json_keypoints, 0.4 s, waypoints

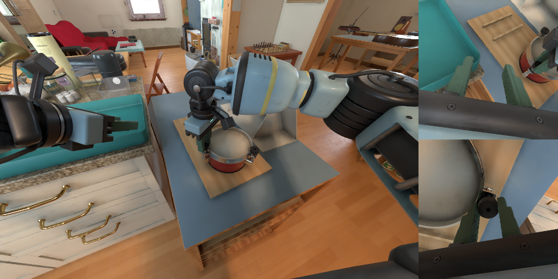R 540 -37 124, 0 1 -100, -78 63 0, 27. L 517 158 249, 73 -36 -58, -44 -90 0, 43. Base. Head -8 44. Camera 220 -11 455, 72 -9 -69, -13 -99 0
{"right": {"points": [539.9, -37.8, 243.8, 558.2, -51.8, 123.8, 521.9, -22.2, 123.9]}, "left": {"points": [429.2, 201.2, 318.5, 503.0, 129.5, 249.2, 530.9, 186.3, 249.0]}, "base": [0.0, 0.0, 0.000], "head": [-0.132, 0.764]}

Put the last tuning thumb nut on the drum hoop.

{"right": {"points": [539.8, -37.2, 241.6, 547.7, -42.7, 121.6, 532.2, -30.1, 121.6]}, "left": {"points": [429.2, 201.0, 318.8, 503.0, 129.4, 249.4, 530.8, 186.4, 249.1]}, "base": [0.0, 0.1, 0.000]}
